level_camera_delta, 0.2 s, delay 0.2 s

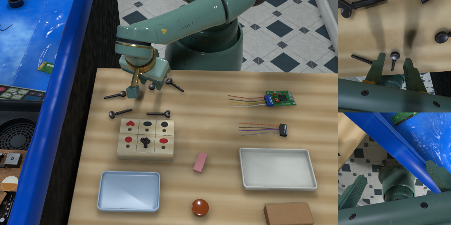R -182 517 825, 0 100 0, -82 0 57, 110. L -34 697 636, 14 94 31, -90 -1 44, 35. Camera 721, 1 79 61, 100 -2 0

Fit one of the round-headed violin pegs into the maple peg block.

R500500500 L501510502500500500500
